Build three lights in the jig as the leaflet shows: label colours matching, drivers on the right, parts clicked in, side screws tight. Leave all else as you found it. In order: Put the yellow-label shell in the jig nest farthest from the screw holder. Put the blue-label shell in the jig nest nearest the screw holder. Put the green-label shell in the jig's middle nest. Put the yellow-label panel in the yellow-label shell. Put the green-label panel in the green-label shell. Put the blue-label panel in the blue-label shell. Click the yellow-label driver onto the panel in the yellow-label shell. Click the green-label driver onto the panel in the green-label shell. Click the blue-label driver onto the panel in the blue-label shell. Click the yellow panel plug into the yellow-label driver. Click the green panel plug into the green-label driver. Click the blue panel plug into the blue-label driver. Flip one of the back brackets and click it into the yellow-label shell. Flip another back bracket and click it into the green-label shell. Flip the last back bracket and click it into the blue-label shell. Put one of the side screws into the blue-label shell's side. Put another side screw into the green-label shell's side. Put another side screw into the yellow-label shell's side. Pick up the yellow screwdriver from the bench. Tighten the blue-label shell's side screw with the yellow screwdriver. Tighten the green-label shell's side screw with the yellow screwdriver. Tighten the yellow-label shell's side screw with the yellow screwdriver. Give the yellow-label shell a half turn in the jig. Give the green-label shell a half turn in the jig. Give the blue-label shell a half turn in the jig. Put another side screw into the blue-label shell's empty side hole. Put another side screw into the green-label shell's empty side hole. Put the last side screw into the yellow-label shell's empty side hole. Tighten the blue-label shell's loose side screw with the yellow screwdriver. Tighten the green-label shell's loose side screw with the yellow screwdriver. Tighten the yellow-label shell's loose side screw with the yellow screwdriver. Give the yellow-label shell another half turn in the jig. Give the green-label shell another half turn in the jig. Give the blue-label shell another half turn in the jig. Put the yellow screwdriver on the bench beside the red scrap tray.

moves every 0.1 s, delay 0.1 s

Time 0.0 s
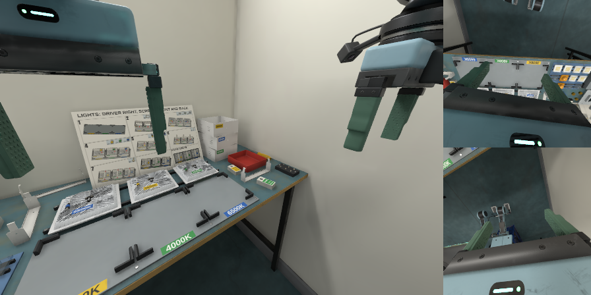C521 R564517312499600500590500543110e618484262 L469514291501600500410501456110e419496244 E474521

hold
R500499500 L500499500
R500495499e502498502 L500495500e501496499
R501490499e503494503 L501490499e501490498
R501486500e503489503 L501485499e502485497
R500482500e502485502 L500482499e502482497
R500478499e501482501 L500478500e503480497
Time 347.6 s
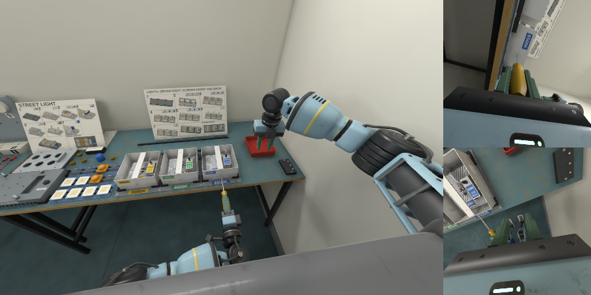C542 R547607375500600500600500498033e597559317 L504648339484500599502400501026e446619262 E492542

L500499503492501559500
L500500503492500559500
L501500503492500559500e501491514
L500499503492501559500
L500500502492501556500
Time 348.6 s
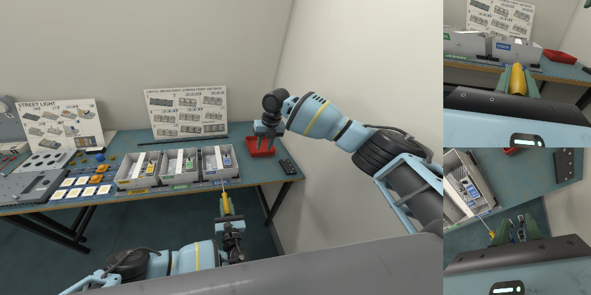C542 R547607375500600500600500498033e597559316 L505647336485500599599507515026e444615269 E492542

L501501497
hold
hold
hold
L494499493500500502500
L485499487500500504500e484500500
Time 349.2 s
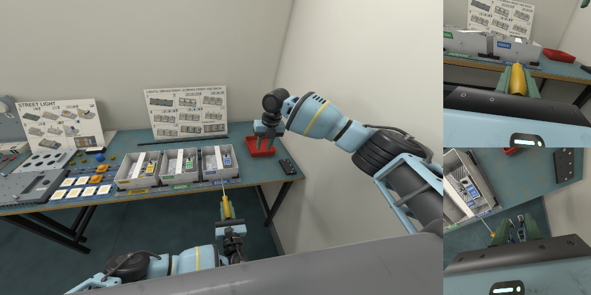C542 R547607375500600500600500498033e597559316 L505648334485500599599507515026e445616267 E492542

L473500485500500504500e472500500
L463499487500500504500e463499499
L453500488499500504500e455497497
L448498490500499504500e452493496
L445499492500499505500e451490495
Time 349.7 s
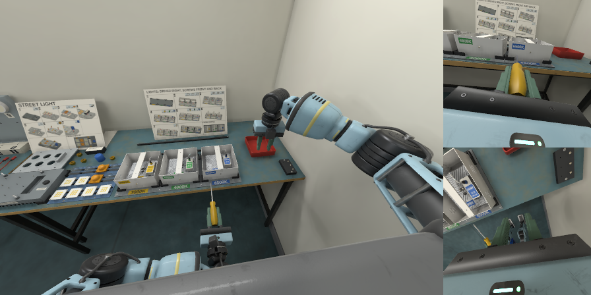C542 R547607375500600500600500498033e597559316 L486648326486500599598515514026e422614266 E492542

L446500496500500505500e453487494
L449499501500500504500e458485494
L455499504500500504500e465485495
L467500506500500504500e476488498
L478500508500500504500
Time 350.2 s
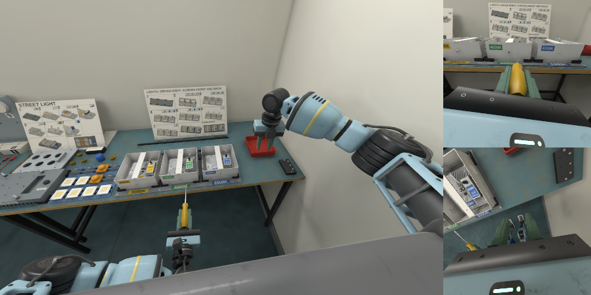C542 R547607375500600500600500498033e597559316 L461647325486500599596522514026e404608264 E492542

L489500506
L497500503
hold
hold
hold
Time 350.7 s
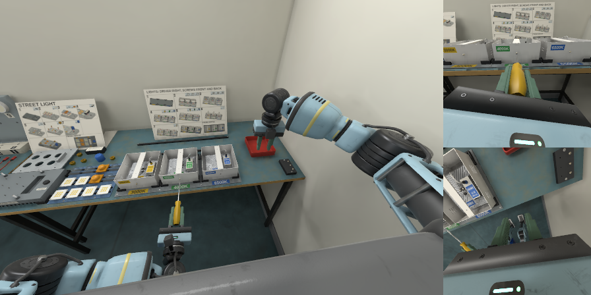C542 R547607375500600500600500498033e597559316 L455647327486499599596526514026e400606264 E492542

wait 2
L500500498503500477500
L499500496506500453500
L499500496507500444500e497507486
L499499499508500443500e498506489
L500499500508500443500
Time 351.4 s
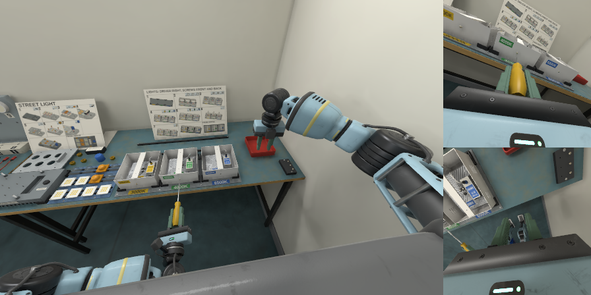C542 R547607375500600500600500498033e597559317 L455647326485500599594470514026e399608259 E492542

L500500500508500442500e500507487
L500500500508500442500
L500500500508500443500e500505489
L500501499508500443500
L500500500508500443500e500505489
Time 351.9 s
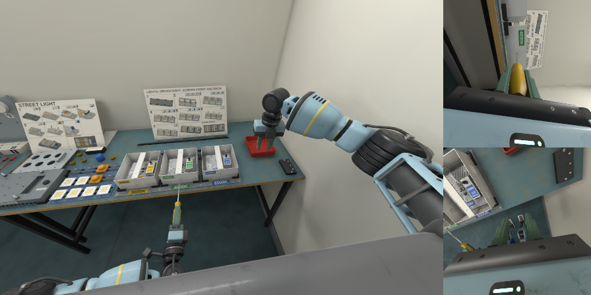C542 R547607375500600500600500498033e597559316 L455647326485500599518402503026e399611252 E492542

L500500500508500443500
L500499500508500443500e500504490
L500500499508500443500
L500500500508500443500e501503491
L500500500508500443500
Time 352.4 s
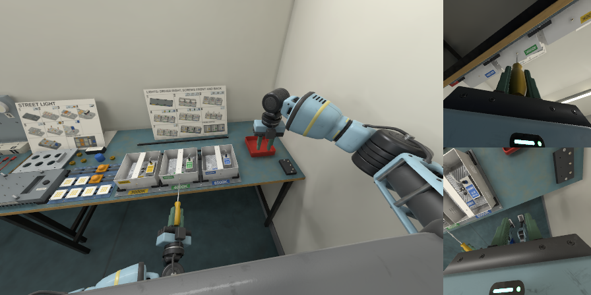C542 R547607375500600500600500498033e597559316 L455647326485501599416446488026e399615245 E492542

L500500500508500443500
L500501499508500443500e501504491
L500500500509500444500
L500499500507500452500
L500499500506501462500e500501496
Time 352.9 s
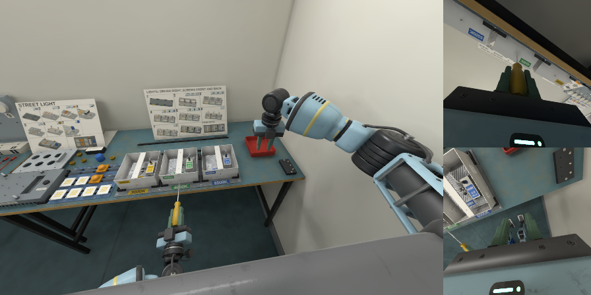C542 R547607375500600500600500498033e597559316 L455647326485500599413547487026e401617240 E492542

L500500500504500474500
L500500500502500485500
L500500500501500493500
hold
hold
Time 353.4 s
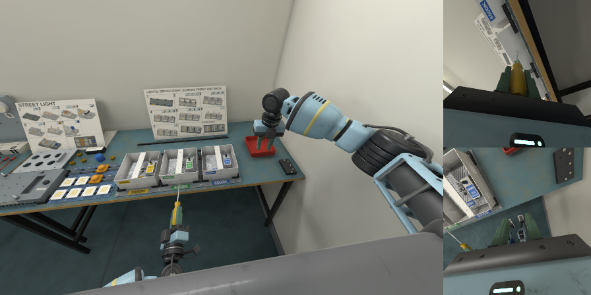C542 R547607375500600500600500498033e597559316 L455647326486500599434575490026e401617239 E492542

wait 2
L500500505
L499500510
L499500510
L499500507
L499500506
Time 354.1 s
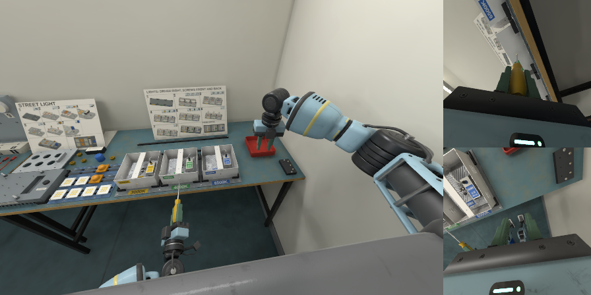C542 R547607375500600500600500498033e597559316 L455647329486500599434575491026e401617241 E492542

L499499506
hold
hold
L499500503
hold
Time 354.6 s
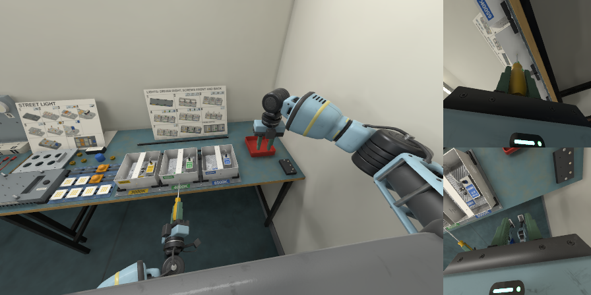C542 R547607375500600500600500498033e597559317 L455647331485500599434575490026e402617242 E492542

L499500503499500504500
L499499504496500524500e498496507
L499499504493500545500e496494511
L499500505492501556500e496494512
L499500505492501558500e497495512
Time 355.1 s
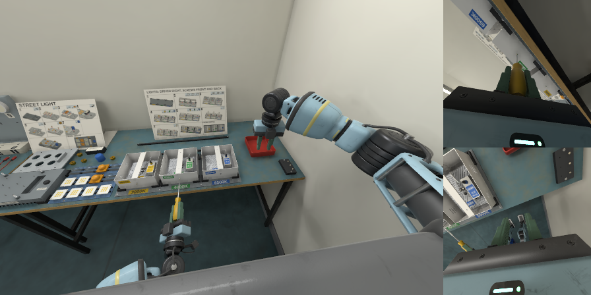C542 R547607375500600500600500498033e597559317 L455647331485501599413548487026e401616244 E492542

L500499505492500558500e497494512
L500499505491500559500e497494513
L499500505492501559500e497493513
L499500505492501558500e497493513
L500499505491500558500e498493513
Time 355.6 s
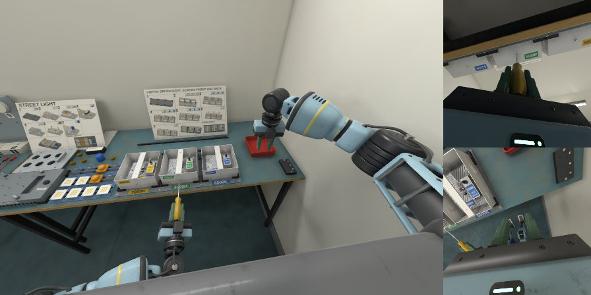C542 R547607375500600500600500498033e597559317 L454647331485500599424436488026e400613251 E492542

L500500505491500558500e499493513
L499500505492501559500e498492514
L499500505491501559500e498492514
L500500505491500558500e499492514
L500500505492500558500e500492515
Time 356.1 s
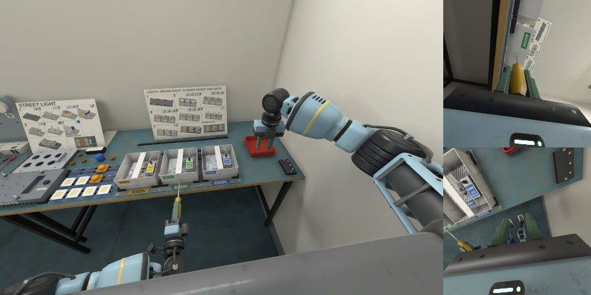C542 R547607375500600500600500498033e597559317 L455647331485500599510401502026e399610256 E492542

L499500505491501559500e499491515
L499500504491501559500e499490515
L499500504491501558500e500490516
L499500504492500558500e501490516
L499500504492500559500e502490516
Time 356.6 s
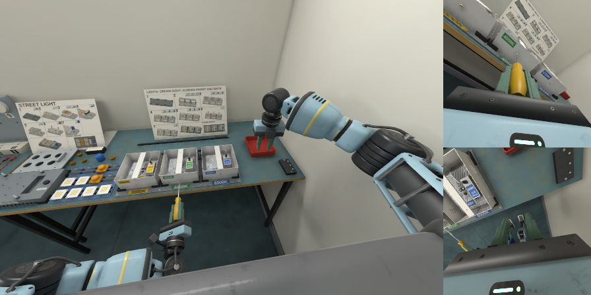C542 R547607375500600500600500498033e597559317 L455647331485500599592463514026e400606263 E492542

L499499504491500559500e503489516
L499499504491500558500e503489517
L499500504492501558500e504489517
L499500504492501559500e505488517
L499499504492500559500e507487518
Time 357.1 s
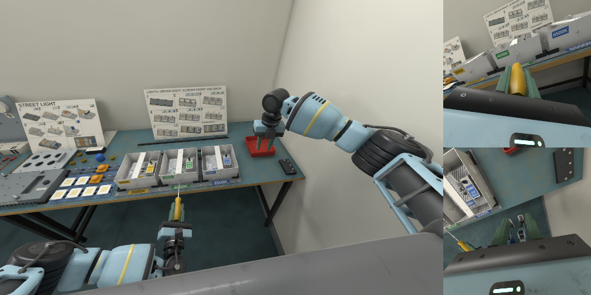C542 R547607375500600500600500498033e597559317 L455647331485500599575565512026e401601271 E492542

L499499504492500559500e508487519
L499500504493500554500
L500499500495501535500
L501499495499501510500e496502495
L501501490503500479500e488518474
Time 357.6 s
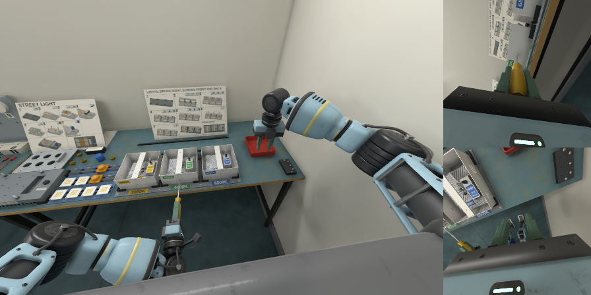C542 R547607375500600500600500498033e597559316 L455647331486500599492600499026e405596279 E492542

L502502486506500456500e488522468
L501500490508500447500
L500499497508500445500
L500501500508500444500
L500500500508500444500e497508487
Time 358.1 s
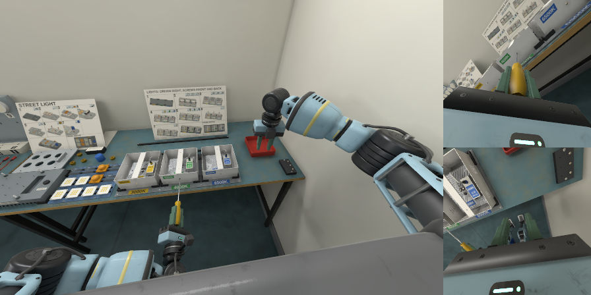C542 R547607375500600500600500498033e597559316 L455647327485500599568572510026e400606264 E492542

L500500500508500444500
L500499500508500445500
L500500500508500445500e499506488
L500500500508500444500
L500500500508500444500
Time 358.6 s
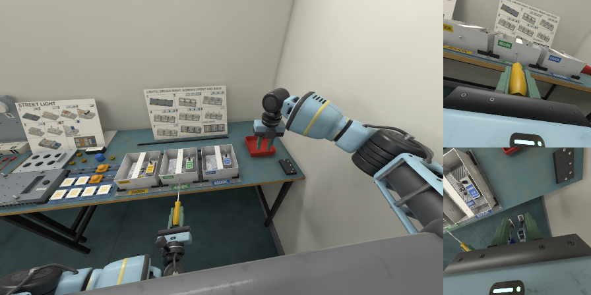C542 R547607375500600500600500498033e597559316 L455647327485500599598486515026e399609258 E492542

L499501499508500445500e499505489
L500499500508500445500
L500500500508500444500
L500500500508500444500e500505489
L500500500508501445500
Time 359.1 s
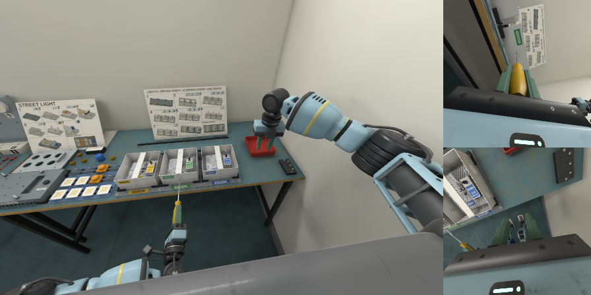C542 R547607375500600500600500498033e597559316 L455647327485500599536407506026e399612252 E492542

L500499500508501445500
L500500499508500444500e500504490
L500500500508500444500
L500500500508500444500
L500500500507500444500e500503491
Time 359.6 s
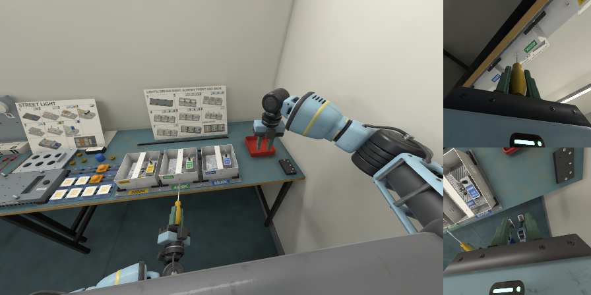C542 R547607375500600500600500498033e597559316 L455647327485500599430429489026e400615245 E492542

L500500500508501444500
L500500500508500445500e501503492
L500500499508500445500
L500499500508500444500e501503492
L500500500508500446500
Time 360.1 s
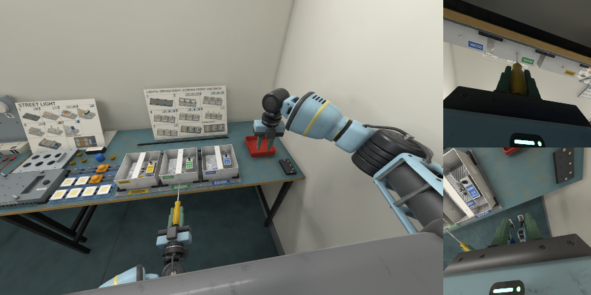C542 R547607375500600500600500498033e597559316 L455647327485500599402516485026e401617241 E492542

L500500500507500453500
L500500500505501462500e501501496
L500499500504501475500
L500500500502500485500
L500501499501500493500
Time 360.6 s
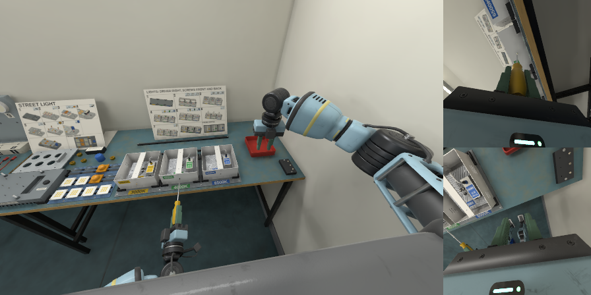C542 R547607375500600500600500498033e597559316 L455647327486500599444583492026e401618238 E492542

hold
L500500500500500500500
hold
hold
L499500506
L498500511
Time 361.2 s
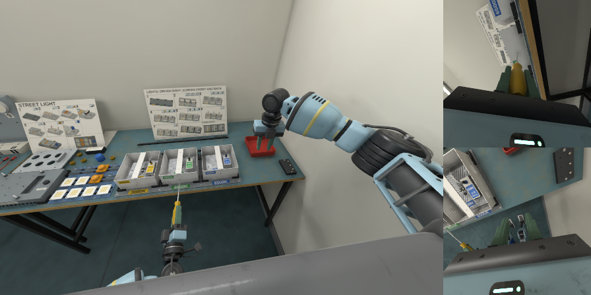C542 R547607375500600500600500498033e597559316 L455647327486500599448585493026e402618238 E492542

L498499510
L499500506
L500500506
L500500506
L499499505
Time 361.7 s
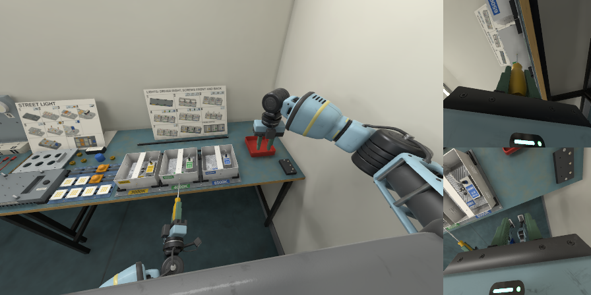C542 R547607375500600500600500498033e597559316 L455647331486500599448585492026e402618240 E492542

hold
hold
L499500501
L500500498
L500499498
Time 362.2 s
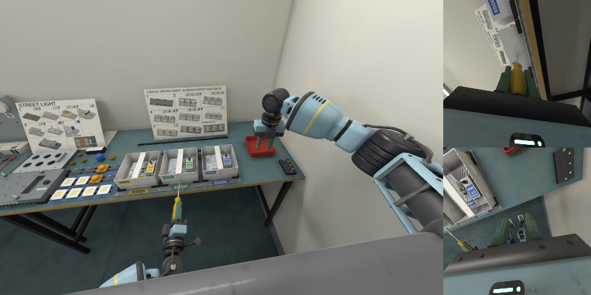C542 R547607375500600500600500498033e597559316 L455647331486500599448585492026e402618240 E492542

L500499499
L499499503
L499500505
L500500505
hold
